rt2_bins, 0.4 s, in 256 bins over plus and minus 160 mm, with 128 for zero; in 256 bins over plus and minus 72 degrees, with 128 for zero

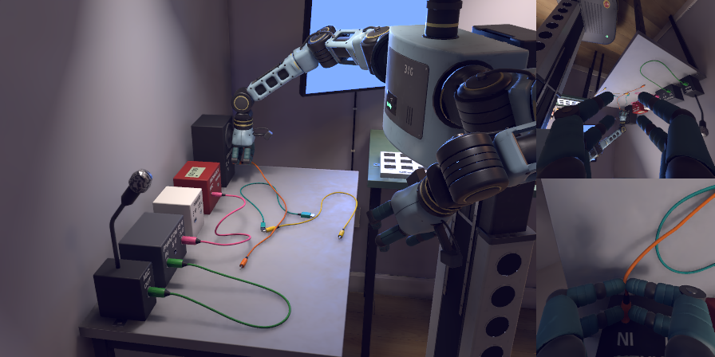R 376 -604 38, 3 -1 -100, 30 95 0, 0, tips 19 -8 107, 19 7 107, -19 10 107, -19 -9 106. L 248 312 295, 11 -66 -74, 99 17 0, 31, tips 19 24 131, 19 -23 131, -19 -23 131, -19 24 131. Base. Camera 556 1006 717, -14 -90 -41, -99 17 -2

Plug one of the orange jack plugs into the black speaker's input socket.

0 116 134 145 128 128 128 194 128 120 130 128 138 131 128 137 131 128 118 131 128 128 128 128 128 128 185 128 128 128 128 128 128 128 128 128 128 128 128 128 128 128
